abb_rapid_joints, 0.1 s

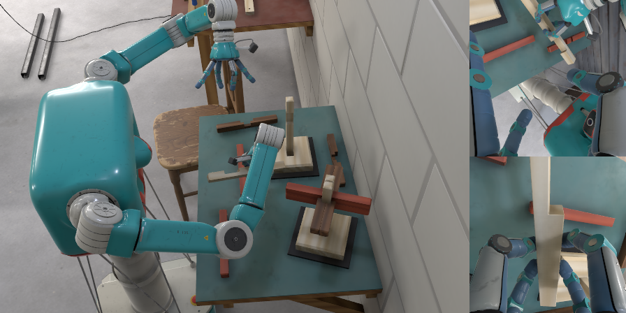R joints 65 20 -41 84 77 -100 14, 459 -14 136, -15 32 -93, 64 75 15, 30, tips 0 -19 121, 24 0 123, 0 24 123, -21 0 121. L joints 76 55 -32 101 -65 97 -1, 419 150 347, -11 -53 -84, 37 -81 46, 60, tips 0 37 123, 90 0 114, 0 -36 123, -92 0 112. Torso joints 408. Base. Camera 307 -960 1252, 7 67 -74, 98 -19 -8
T_ROB_R: MoveAbsJ [65.4,19.8,-41.1,83.6,77.1,-99.9,14.4], vmax, fine, tool0;
T_ROB_R: g_MoveTo 29.7;
T_ROB_R: Set_thumb [0.0,-19.4,121.1];
T_ROB_R: Set_index [24.2,0.0,122.6];
T_ROB_R: Set_middle [0.0,23.7,122.7];
T_ROB_R: Set_ring [-20.5,0.0,121.1];
T_ROB_L: MoveAbsJ [75.7,54.5,-32.2,100.5,-64.6,97.2,-1.0], vmax, fine, tool0;
T_ROB_L: g_MoveTo 59.6;
T_ROB_L: Set_thumb [0.0,36.9,123.1];
T_ROB_L: Set_index [90.0,0.0,113.8];
T_ROB_L: Set_middle [0.0,-36.1,122.9];
T_ROB_L: Set_ring [-92.2,0.0,112.1];
Set_torso [407.9];
Set_base [0.0,0.0,0.0];

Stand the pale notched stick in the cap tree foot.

T_ROB_R: MoveAbsJ [65.5,16.6,-36.9,78.0,81.8,-100.6,26.8], vmax, fine, tool0;
T_ROB_R: g_MoveTo 14.9;
T_ROB_R: Set_thumb [0.0,5.6,106.1];
T_ROB_R: Set_index [-16.8,2.0,90.6];
T_ROB_R: Set_middle [2.0,-17.3,89.8];
T_ROB_R: Set_ring [13.5,2.0,97.1];
T_ROB_L: g_MoveTo 59.7;
T_ROB_L: Set_thumb [0.0,36.3,123.4];
T_ROB_L: Set_index [93.9,0.0,110.3];
T_ROB_L: Set_middle [0.0,-36.4,122.9];
T_ROB_L: Set_ring [-95.9,0.0,108.3];
